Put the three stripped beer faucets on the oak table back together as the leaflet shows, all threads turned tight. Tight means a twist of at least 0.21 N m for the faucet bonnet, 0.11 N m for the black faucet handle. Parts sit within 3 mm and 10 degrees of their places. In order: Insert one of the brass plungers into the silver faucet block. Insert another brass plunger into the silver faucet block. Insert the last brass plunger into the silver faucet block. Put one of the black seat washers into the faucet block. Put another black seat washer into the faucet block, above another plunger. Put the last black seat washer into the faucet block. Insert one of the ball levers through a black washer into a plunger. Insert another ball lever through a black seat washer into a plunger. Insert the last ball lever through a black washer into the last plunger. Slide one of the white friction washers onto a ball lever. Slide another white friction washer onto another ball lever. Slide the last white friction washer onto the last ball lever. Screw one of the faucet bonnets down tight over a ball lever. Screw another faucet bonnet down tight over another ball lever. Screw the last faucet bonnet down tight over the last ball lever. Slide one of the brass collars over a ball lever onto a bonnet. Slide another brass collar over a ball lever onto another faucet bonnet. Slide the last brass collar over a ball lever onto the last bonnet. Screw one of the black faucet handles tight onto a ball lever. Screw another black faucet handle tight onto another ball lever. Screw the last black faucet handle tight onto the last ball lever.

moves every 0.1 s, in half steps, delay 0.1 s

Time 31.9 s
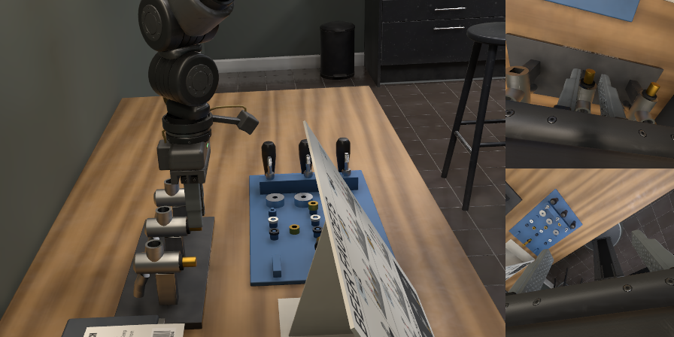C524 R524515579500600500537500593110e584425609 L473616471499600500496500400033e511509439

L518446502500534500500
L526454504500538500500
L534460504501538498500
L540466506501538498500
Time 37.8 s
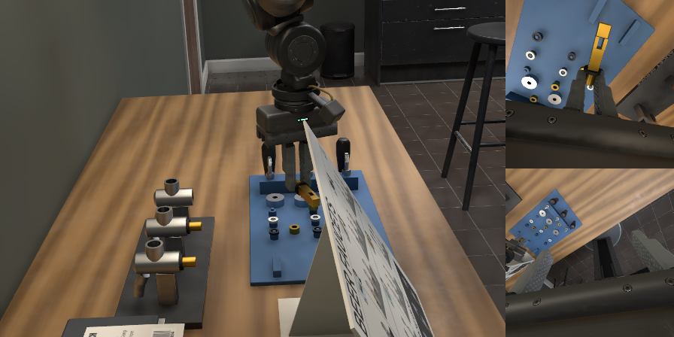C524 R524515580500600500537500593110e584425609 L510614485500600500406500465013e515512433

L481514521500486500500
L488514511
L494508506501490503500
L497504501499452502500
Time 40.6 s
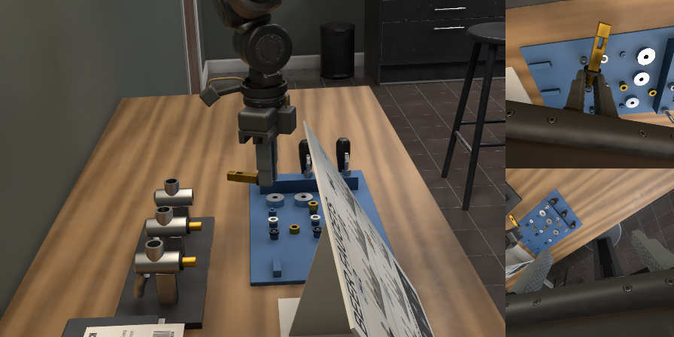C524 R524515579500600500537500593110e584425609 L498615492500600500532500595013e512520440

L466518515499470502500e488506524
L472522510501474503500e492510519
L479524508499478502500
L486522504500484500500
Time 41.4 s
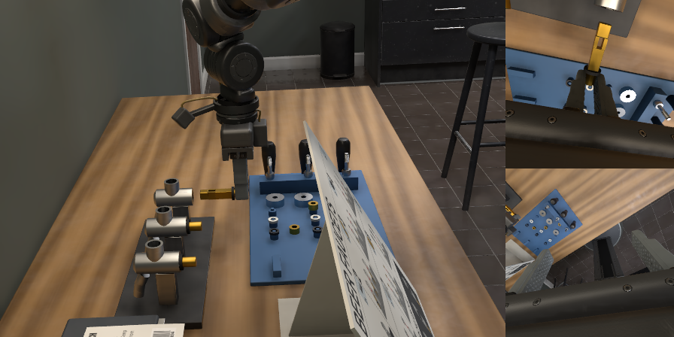C524 R524515579500600500537500593110e584425609 L489622496501600500501500600013e509524447

L500500500
hold
hold
L494500500
L489500501
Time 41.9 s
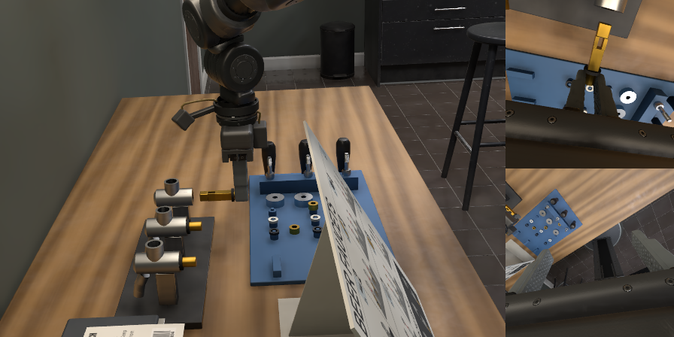C524 R524515579500600500537500593110e584425609 L488623496500600500502500600013e509524447

L483498501
L483498501
L485498500
L489500501
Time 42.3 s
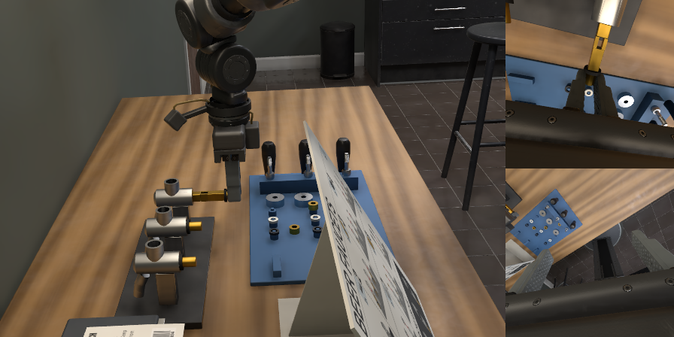C524 R524515579500600500537500593110e584425609 L485623496500600500502500600013e508524448

hold
hold
L500498500
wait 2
L490498499
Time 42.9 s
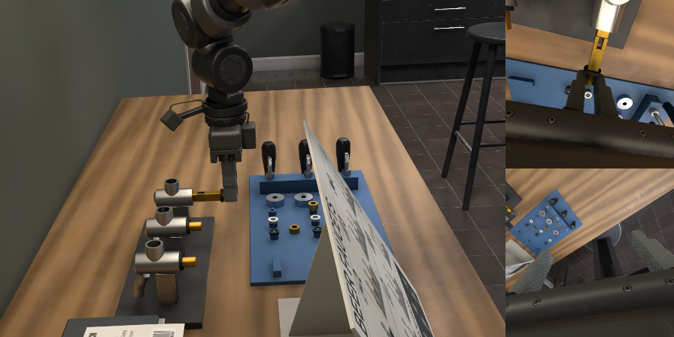C524 R524515579500600500537500593110e584425609 L484623496500600500502500600013e508524449

L479498500
L466500502
L460500502
L462500501
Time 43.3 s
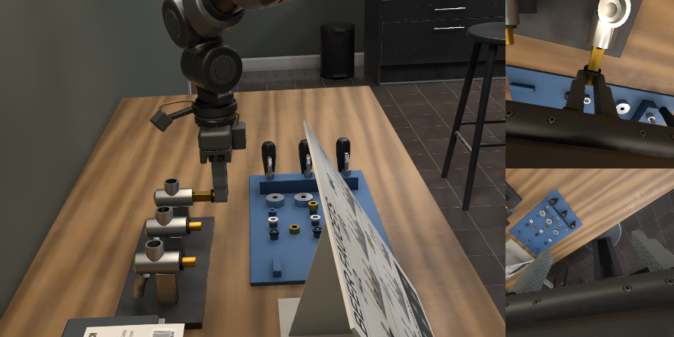C524 R524515579500600500537500593110e584425609 L479623496501600500502500600013e507524450

L468498501
L479498500
L485498502
hold
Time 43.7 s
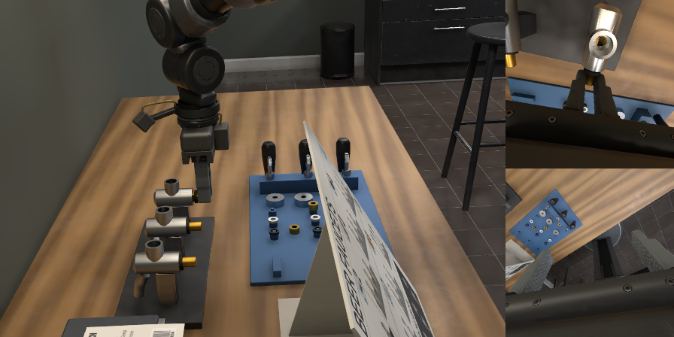C524 R524515579500600500537500593110e584425609 L473623496500600500502500600013e506524454

hold
hold
L498500499500500500513
hold
hold
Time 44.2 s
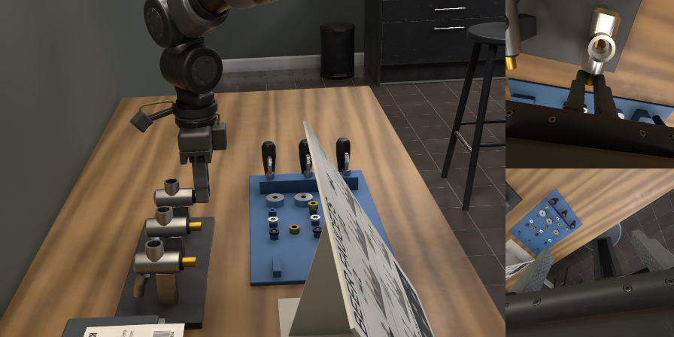C524 R524515579500600500537500593110e584425609 L473623496501600500502500600013e506524455

hold
L500500500
hold
hold
hold
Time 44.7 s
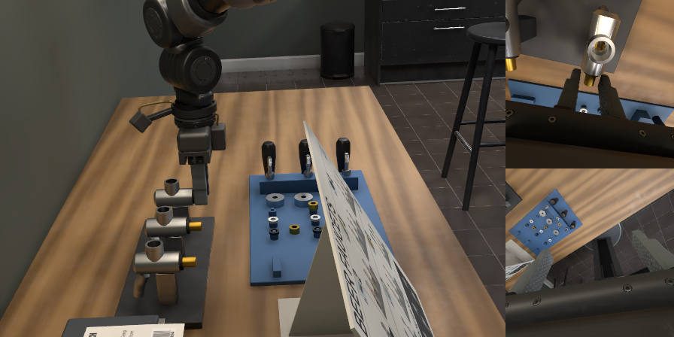C524 R524515579500600500537500593110e584425609 L473623496500600500502500600026e506524455

L500488500
L502474501500500500497
L504456499
L514448496
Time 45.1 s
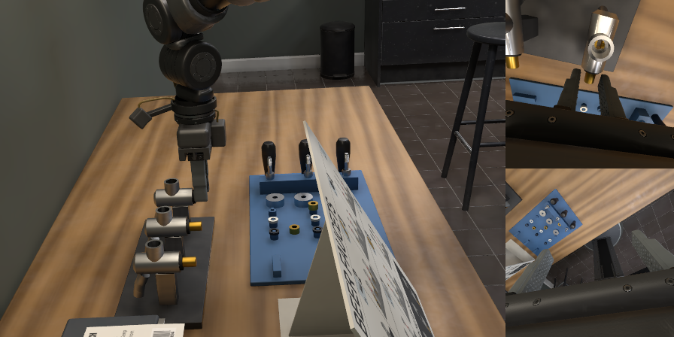C524 R524515579500600500537500593110e584425609 L473619496500600500502500600026e506522453

L530458492e507472471
L548478488500498500500e513482464
L564504484
L569522482500498500500
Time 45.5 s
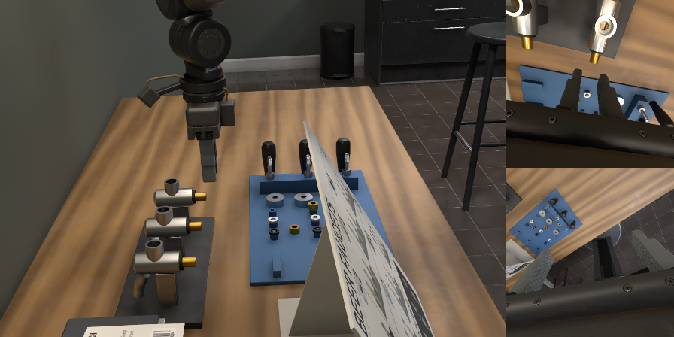C524 R524515580500600500537500593110e584425609 L478612495500600500501500600023e507518448

L573540481
L570550482
L564554484
L550548486500498500500
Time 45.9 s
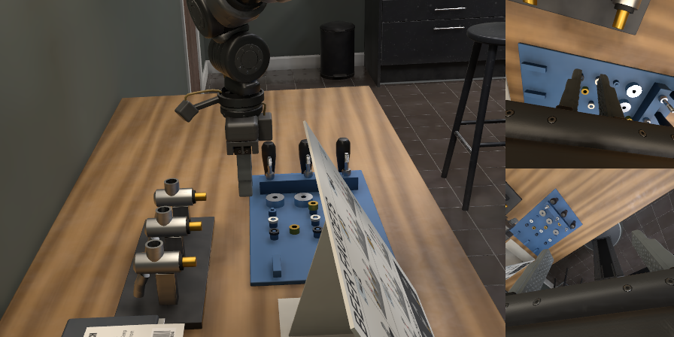C524 R524515579500600500537500593110e584425609 L492619491500600500500500600023e512522441

L536540492
L525532495
L513522498
L504512499
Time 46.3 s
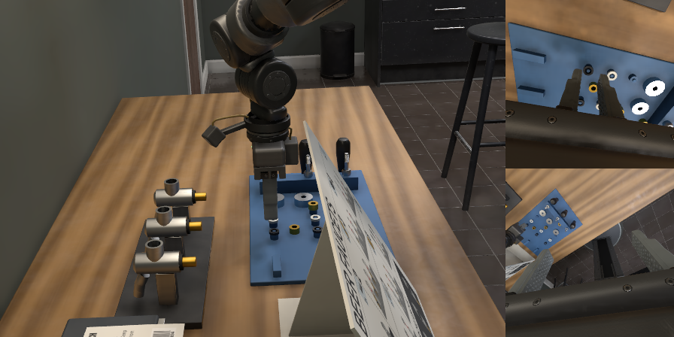C524 R524515579500600500537500593110e584424609 L500628489500600500499500600023e515527439

hold
hold
hold
L500506500
L500514500
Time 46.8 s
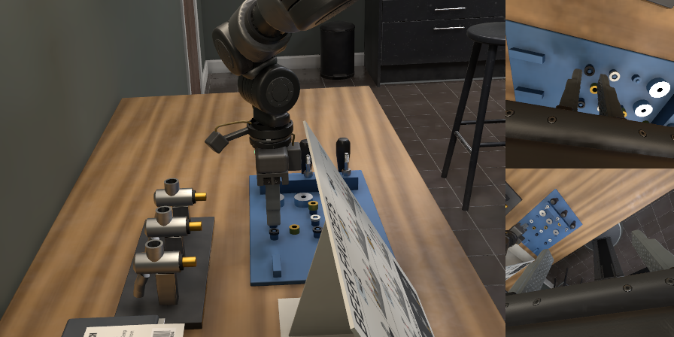C524 R524515579500600500537500593110e584424609 L501630489500600500499500600023e515528439

L502522501
L500524500e498508508
L500520500
L500514500
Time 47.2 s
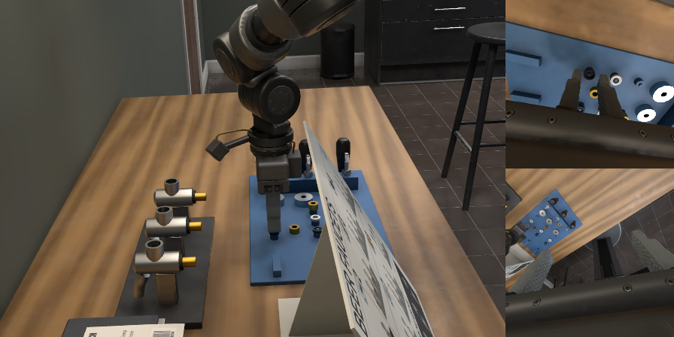C524 R524515579500600500537500593110e584425609 L501633489500600500499500600023e515530440

hold
hold
hold
L500500500500500500490
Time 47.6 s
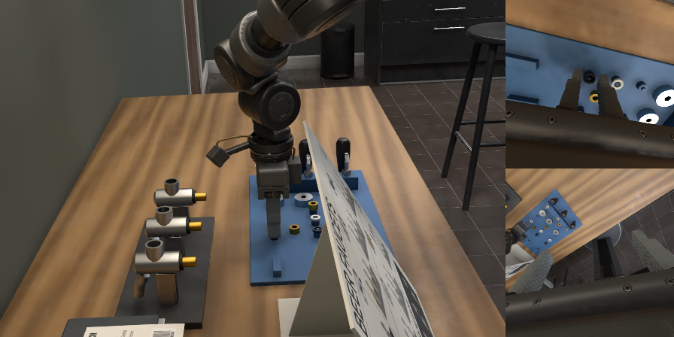C524 R524515579500600500537500593110e584425609 L501635489500600500499500600023e515531440

hold
hold
L502500501500500500495
hold
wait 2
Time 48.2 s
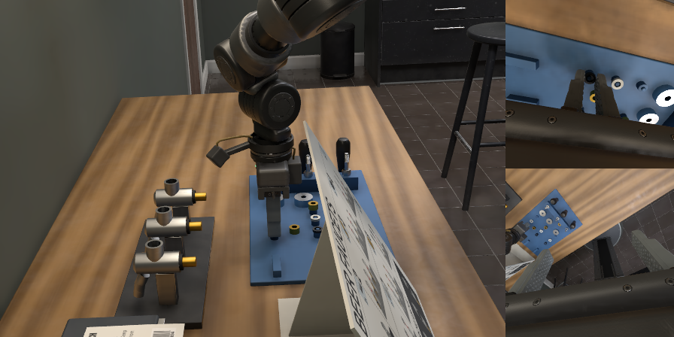C524 R524515579500600500537500593110e584425609 L501635489500600500499500600016e515531440

L499486497500500500504
L495470494
L481448481
L466434467
L451428449
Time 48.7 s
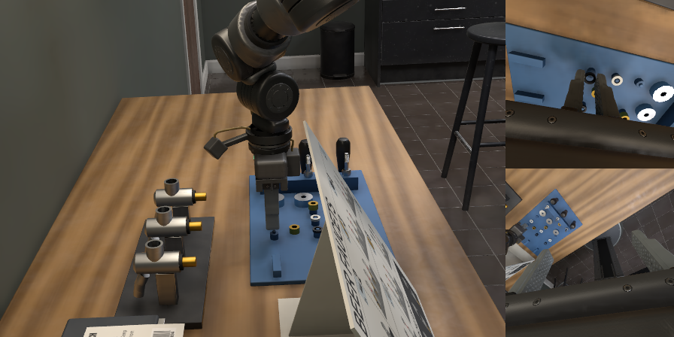C524 R524515579500600500537500593110e584425609 L500630487500600500500500600016e515527438

L442430438
L434434429500502500500
L431440426e510454474
L426448422
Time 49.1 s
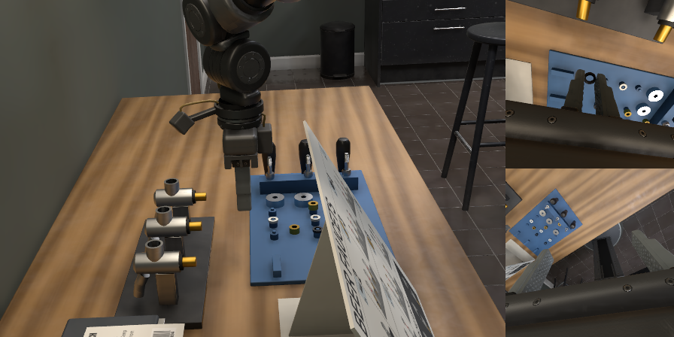C524 R524515579500600500537500593110e584425609 L488616475500600500500500600016e518518430

L424454422
L426468422
L429482426500502500500
L437496434
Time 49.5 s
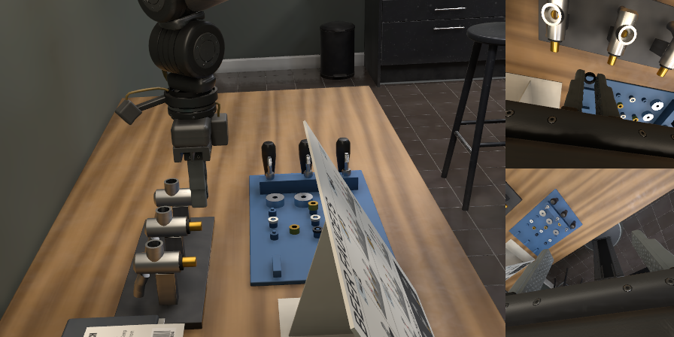C524 R524515579500600500537500593110e584425609 L472606457500600501501499600016e518512429

L447506448
L462512461
L473516473
L486514485
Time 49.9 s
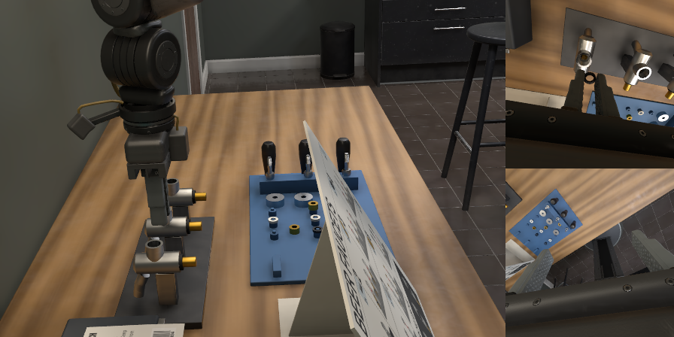C524 R524515579500600500537500593110e584425609 L462607448500600501501499600016e516513432

L495510494
hold
L500502500
hold
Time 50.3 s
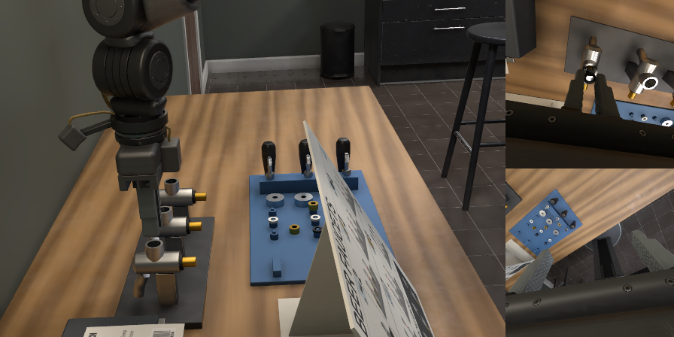C524 R524515579500600500537500593110e584425609 L460609446500600500501500600016e514514434

hold
hold
L500504500
L500510500
L500518500
